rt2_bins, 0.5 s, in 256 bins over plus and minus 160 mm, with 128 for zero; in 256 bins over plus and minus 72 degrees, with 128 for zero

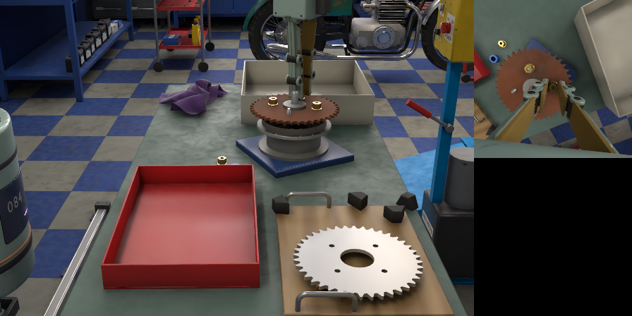R 726 262 147, 0 0 -100, 55 84 0, 25. Camera 635 -1069 561, -4 91 -41, 100 4 -1

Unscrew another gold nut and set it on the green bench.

0 128 128 128 128 128 48 218
